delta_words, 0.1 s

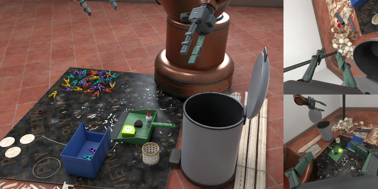R -216 455 1460, 48 54 -69, -82 -1 -58, 138. L 152 463 943, -40 52 -75, 54 80 27, 50. Camera 1055, -2 56 83, 100 4 0

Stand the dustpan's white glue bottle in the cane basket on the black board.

R right 0 tipaway 0 L left 31 down 5 near 24 tipnear 10 cw 15 tipright 22 close 10
